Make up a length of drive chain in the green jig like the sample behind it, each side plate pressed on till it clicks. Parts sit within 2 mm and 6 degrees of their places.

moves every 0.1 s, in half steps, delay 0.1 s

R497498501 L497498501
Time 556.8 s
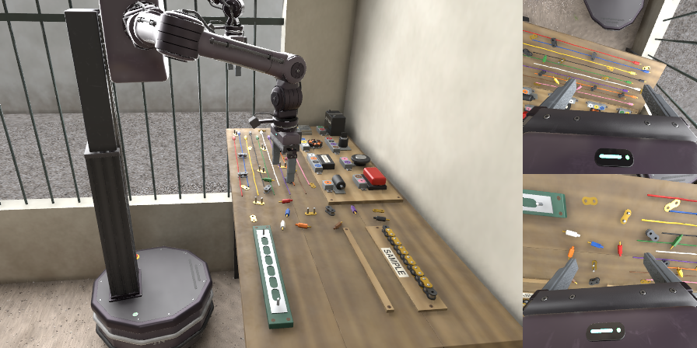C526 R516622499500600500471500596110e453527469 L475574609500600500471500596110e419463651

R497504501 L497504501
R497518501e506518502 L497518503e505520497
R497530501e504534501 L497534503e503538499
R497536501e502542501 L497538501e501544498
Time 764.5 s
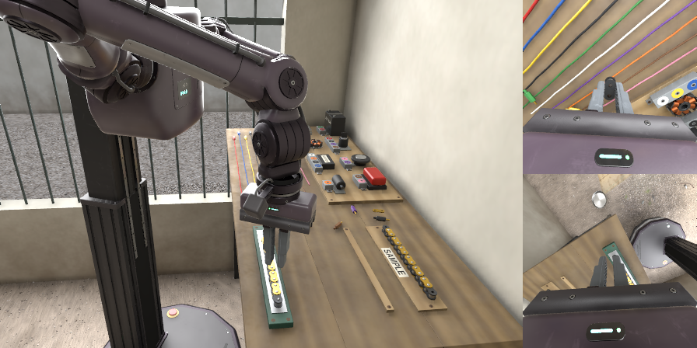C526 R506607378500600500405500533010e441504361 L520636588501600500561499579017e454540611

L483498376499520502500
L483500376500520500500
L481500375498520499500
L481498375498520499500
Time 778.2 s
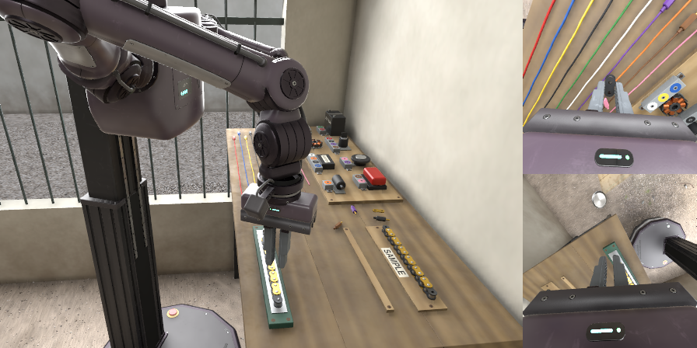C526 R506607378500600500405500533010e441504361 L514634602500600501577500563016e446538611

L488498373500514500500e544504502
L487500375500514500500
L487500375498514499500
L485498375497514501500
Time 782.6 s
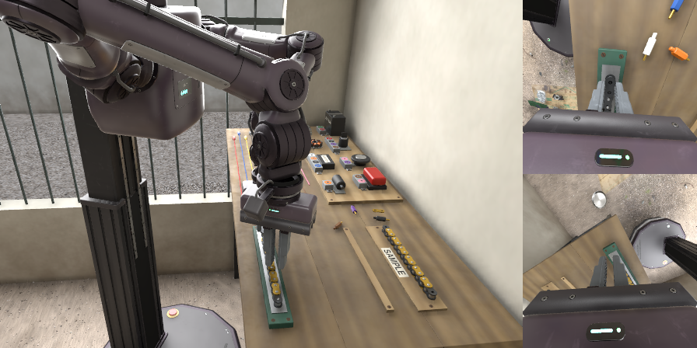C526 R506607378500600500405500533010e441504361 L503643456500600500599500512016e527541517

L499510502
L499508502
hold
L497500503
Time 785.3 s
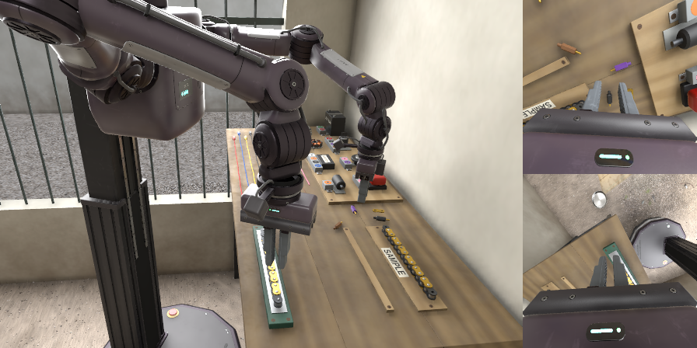C526 R506607378500600500405500533010e441504361 L576637490500600500534500594027e529539541

L552516528501476498500
L537520521501480498500
L521518511499486497500
L506516506
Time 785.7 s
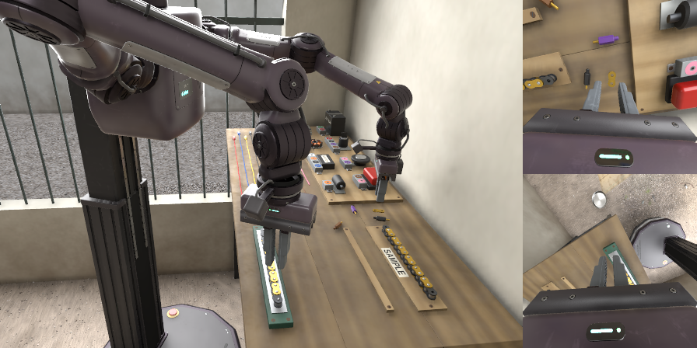C526 R506607378500600500405500533010e440504361 L589641497500600500515500599027e529544533

L499508504500498500500
hold
hold
hold
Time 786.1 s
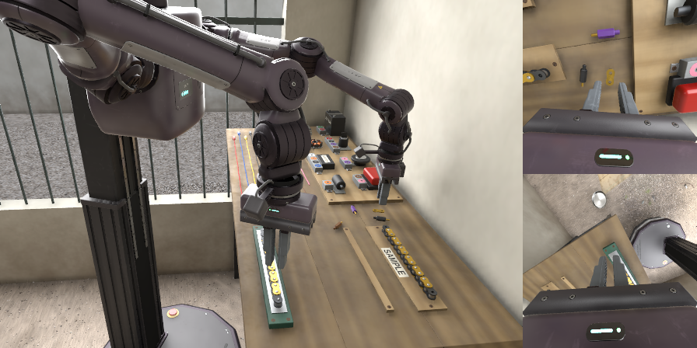C526 R506607378500600500405500533010e440504361 L590643497500600500512500599027e529546531

hold
hold
L492498504
hold
hold
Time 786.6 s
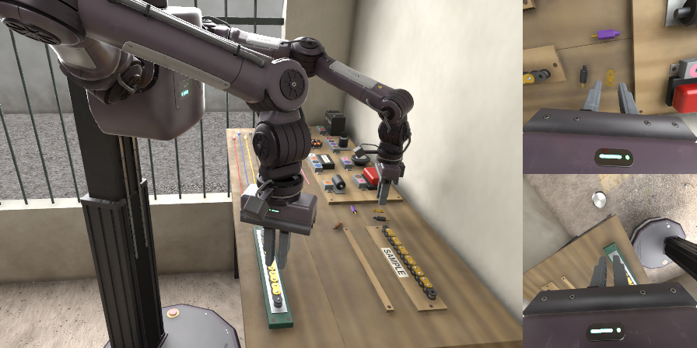C526 R506607378500600500405500533010e440504361 L590643497500600500512500599027e529546531

hold
L494510504
L494524504
L494530504
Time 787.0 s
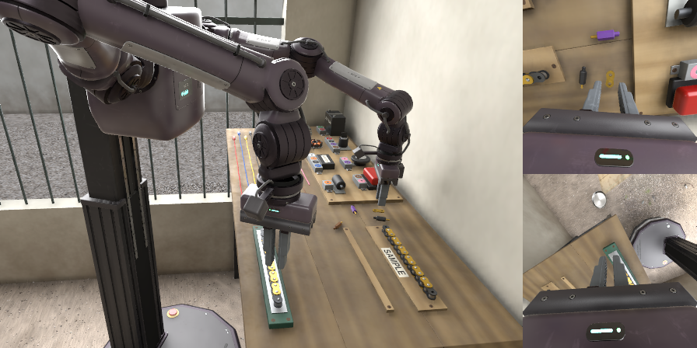C526 R506607378500600500405500533010e440504361 L589645497500600500512500599027e529547532

L497530503
L495524503
L495516503
L495508503
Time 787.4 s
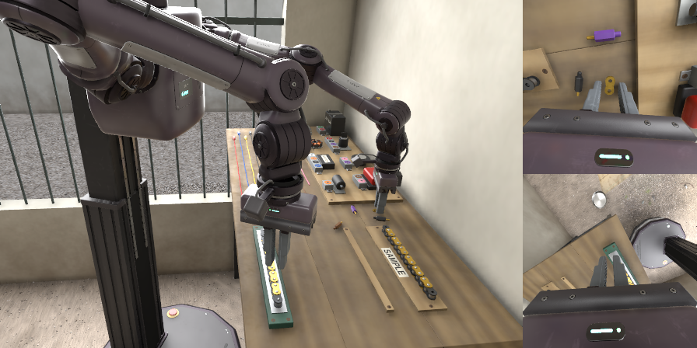C526 R506607378500600500405500533010e441504361 L589651497500600500512500599027e528552528

hold
hold
L496498505500500500472
hold
hold
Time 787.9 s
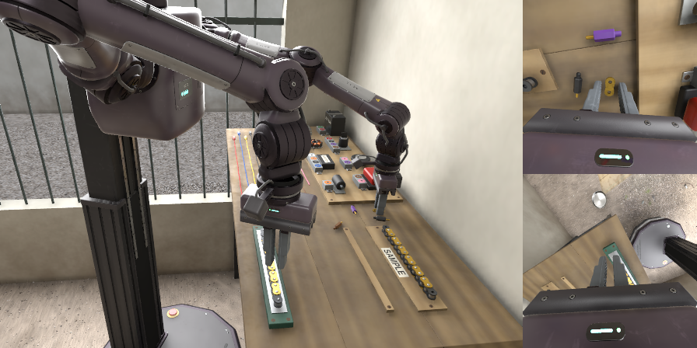C526 R506607378500600500405500533010e440504361 L590652497500600500512500599027e528552528

L495498503
hold
hold
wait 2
L494474504
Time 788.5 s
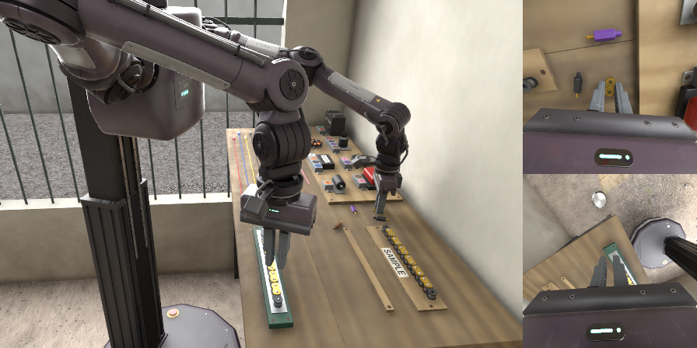C526 R506607378500600500405500533010e440504361 L590652497500600500512500599015e528552527

L491450501500502500500
L467434487498516499500e511448542
L439436469500534500500e506444546
L415456452500542500500e504462531
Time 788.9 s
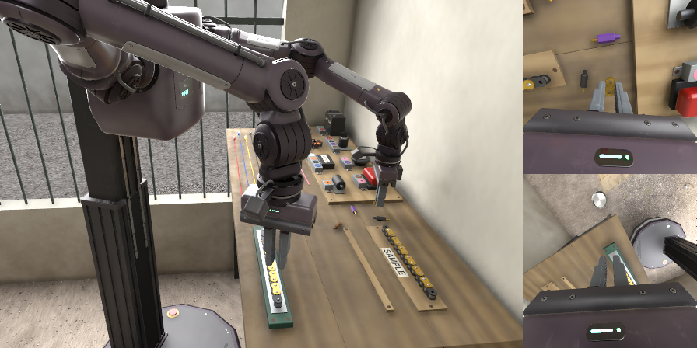C526 R506607378500600500405500533010e441504361 L585641495501600500521500598015e529541538

L398480440499544502500e502478513
L395490435499544502500
L395498435500544500500
L395500435500544500500
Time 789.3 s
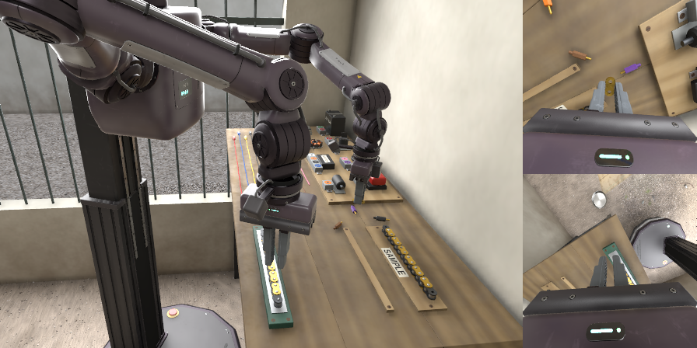C526 R506607378500600500405500533010e441504361 L567637483500600500548500588015e529538540

L395500435499544502500
L395500437499544502500
L395498437500544500500e497494446
L395498435500544500500
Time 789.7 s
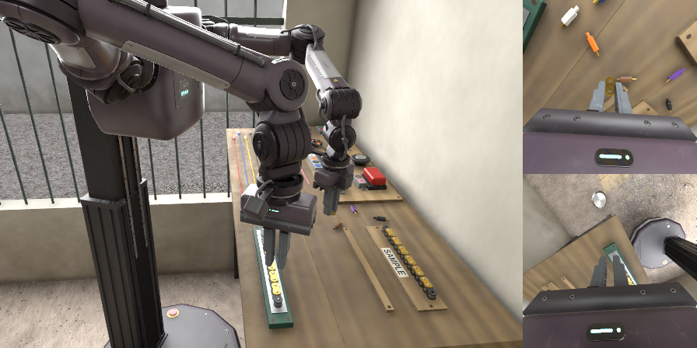C526 R506607378500600500405500533010e441504361 L541637466500600500578500563015e529537531

L397498436500542500500
L401500442499540502500
L410500447499538502500
L422504455500532500500
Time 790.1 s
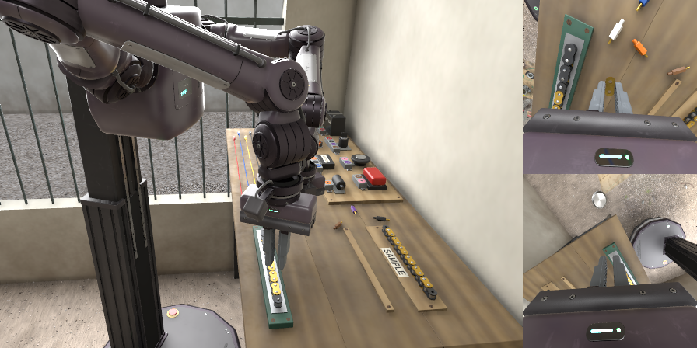C526 R506607378500600500405500533010e441504361 L519637451500600500594500535015e527538517

L435508461498528499500
L449512470497522501500e485506457
L463514479500516500500
L479514489500512500500
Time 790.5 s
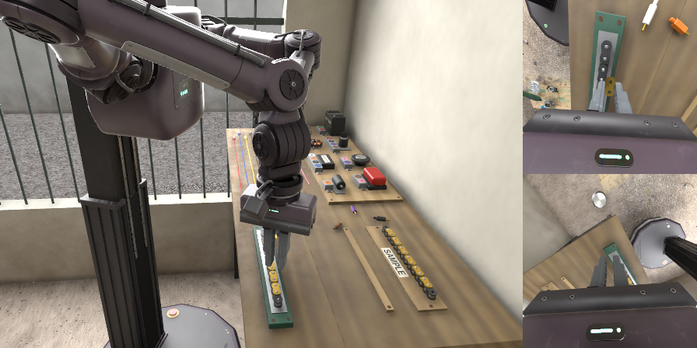C526 R506607378500600500405500533010e441504361 L507639443500600500598500517015e524539509

L491514497
L497508503498502499500
L499502504
hold
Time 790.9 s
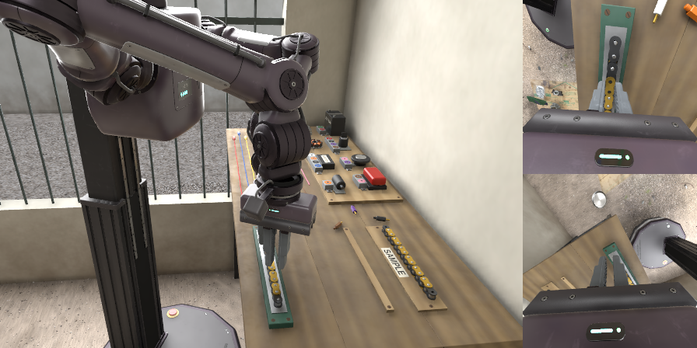C526 R506607378500600500405500533010e441504361 L504642441500600500599500512015e523541506

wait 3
L499498502
hold
L499498502
L499500502
hold
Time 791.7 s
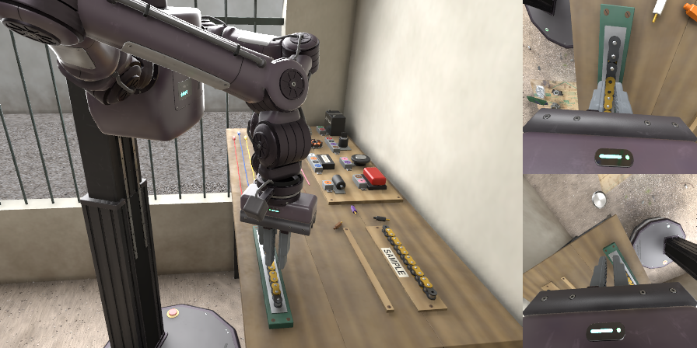C526 R506607378500600500405500533010e441504361 L505642441500600499599500512015e523541506

hold
L499500502
L499502502
L499506504
L499508504
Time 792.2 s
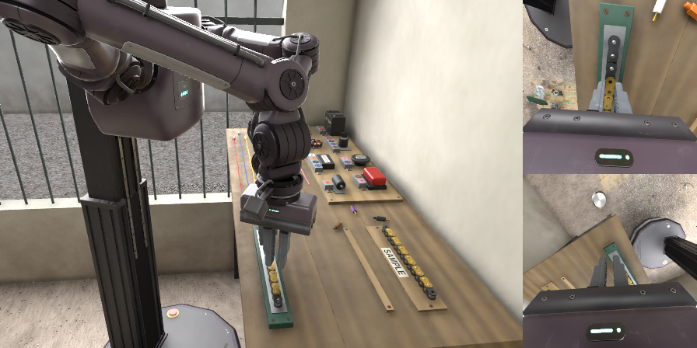C526 R506607378500600500405500533010e441504361 L505643441500600499599500512015e523541506

L499508502
L499506502
L497504501
hold
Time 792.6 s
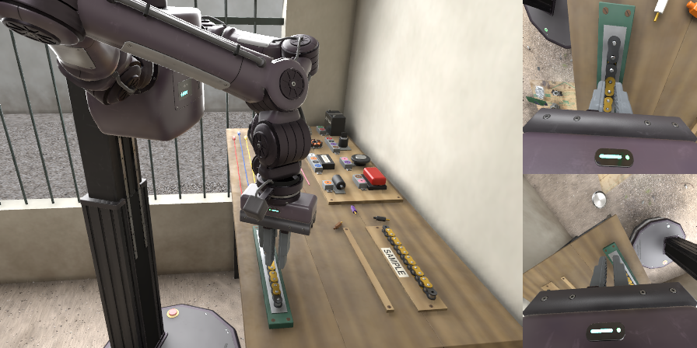C526 R506607378500600500405500533010e441504361 L505644441500600500599500512015e523542505

hold
L499498502
hold
L499500502
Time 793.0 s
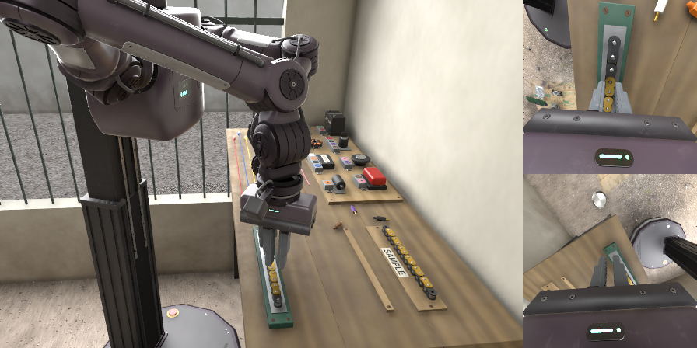C526 R506607378500600500405500533010e441504361 L505644441500600500599500512015e523542505

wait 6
L499498504500500500510
L499498504500500500507
hold
hold
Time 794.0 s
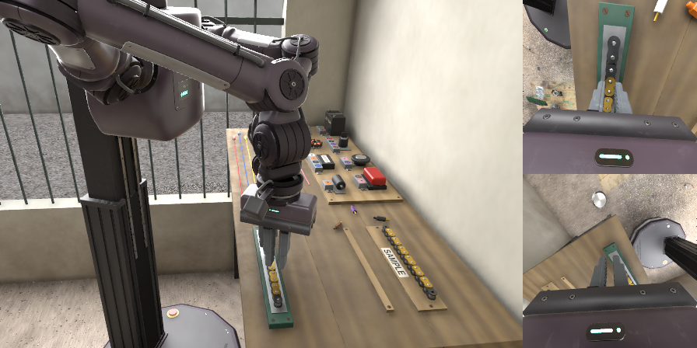C526 R506607378500600500405500533010e441504361 L505644441500600500599500512020e523542506

hold
hold
L497496501
L497492503
L497490503500500500488
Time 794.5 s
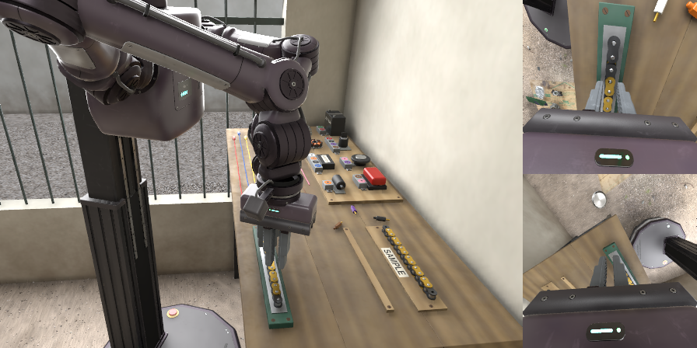C526 R506607378500600500405500533010e441504361 L505643441500600500599500512022e523542506

hold
hold
hold
L499500502
L499504502
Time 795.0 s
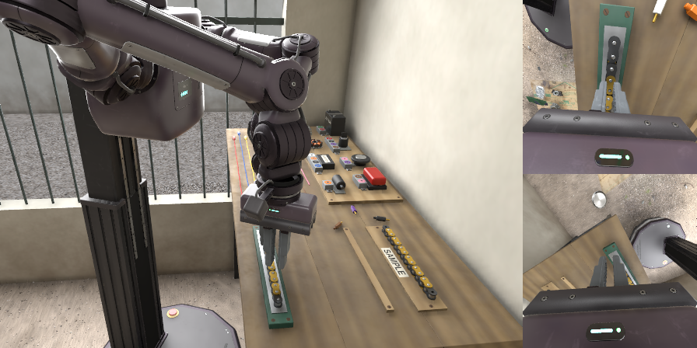C526 R506607378500600500405500533010e441504361 L505642441500600500599500512010e523541506

L499510504
L499514504
L499520504
L499528504
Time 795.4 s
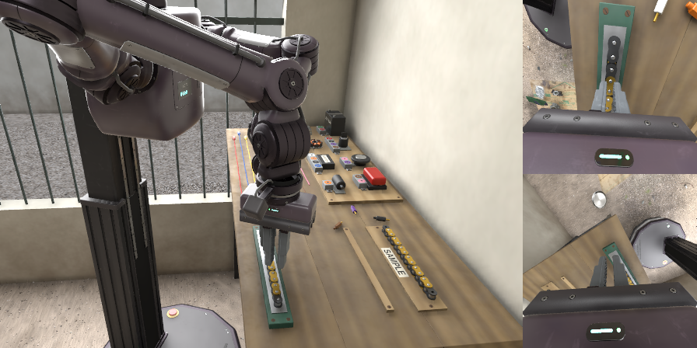C526 R506607378500600500405500533010e441504361 L505643441500600499599500512010e523542506

L499530504
L499530504
hold
hold
hold
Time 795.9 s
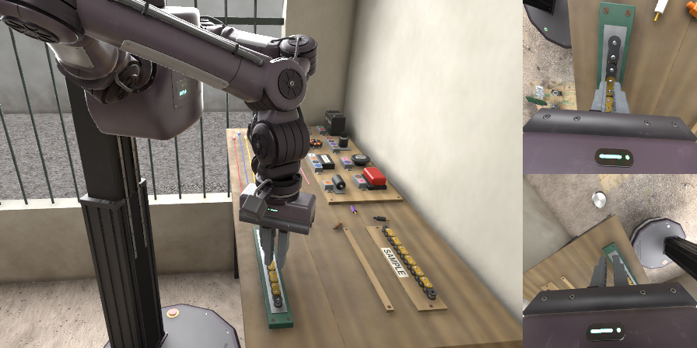C526 R506607378500600500405500533010e441504361 L505644441500600500599500512010e523543505

L498506506
L499482515500494500504
L499466548500478500500
L498460588500464500509e529482577
L497474615500458500500e529486601
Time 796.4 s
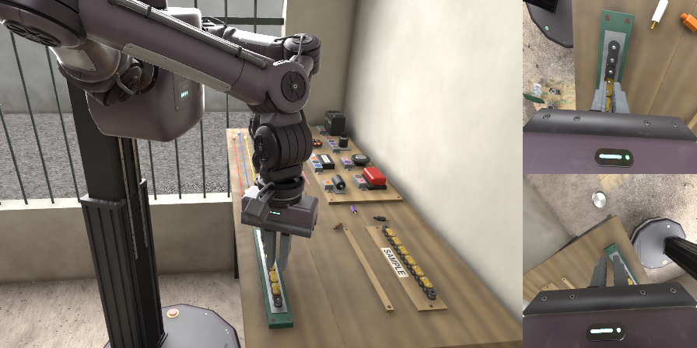C526 R507607377500600500406500533010e441505361 L505640445500600500598500519010e525541510

L498488624500454500514e523496609
L498498624500452500500e513500612
L499500622500452500505
L500500620500454500500
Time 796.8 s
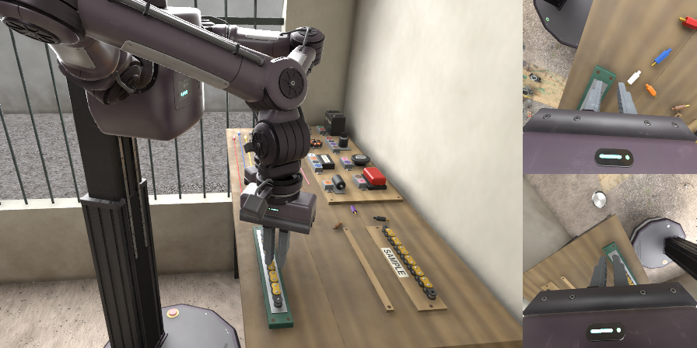C526 R506607378500600500405500533010e441504361 L504637472500600500586500552024e530539535

L499500622502454501505
L498500626502454501500
L498500624500454500505e450492637
L498500624500452500500e428490634
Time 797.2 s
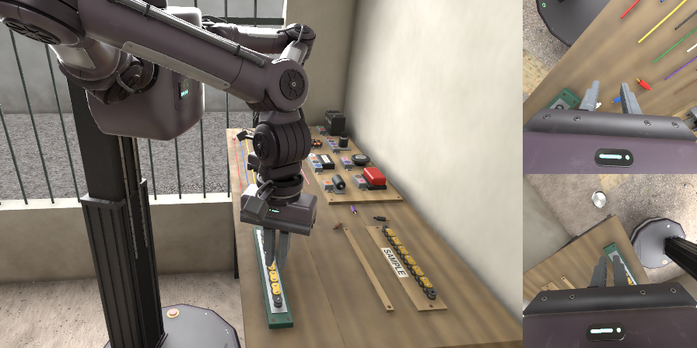C526 R506607378500600500405500533010e441505361 L504637502500600500558500581039e521539571

L499500622500452500504e406494635
L500500625502454501500
L500500625502454501500
L498500624500452500500
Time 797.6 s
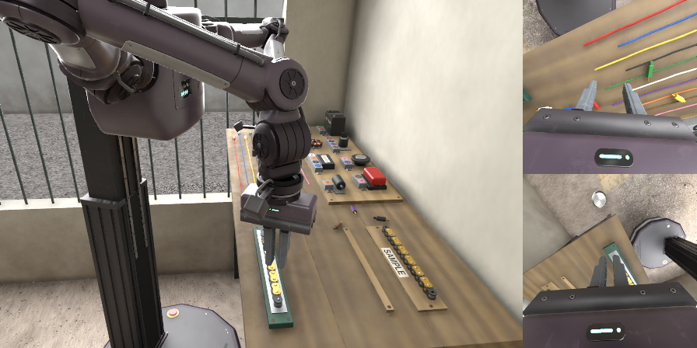C526 R506607378500600500405500533010e441504361 L504637525500600500530500595043e503539594

L498500624501452498500
L499500622502454501500
L499500622502454501500
L499500622502452501500
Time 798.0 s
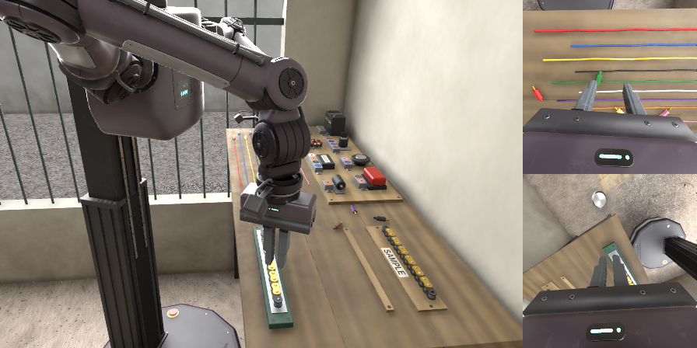C526 R506607378500600500405500533010e441504361 L504637556500600499490501600043e459540611

L498500624502452501500
L499500622500452500500
L499500622501454498500e446482492
L499498622503454499500e462484494
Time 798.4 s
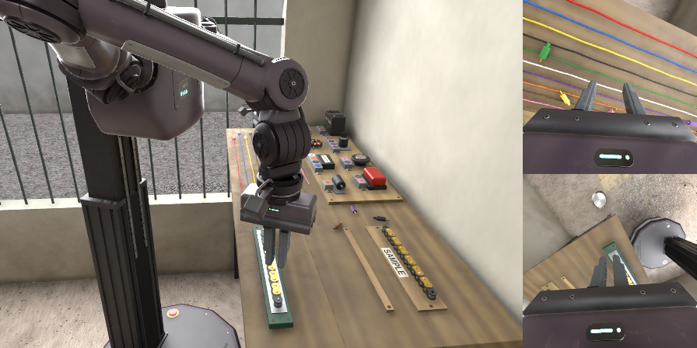C526 R506607378500600500405500533010e441504361 L504637580500600499459500591043e443540610

L499498622502452501500e474496496
L500500620500452500500e486502497
L500500620501454498500e496502499
L499498622503454499500e508504503
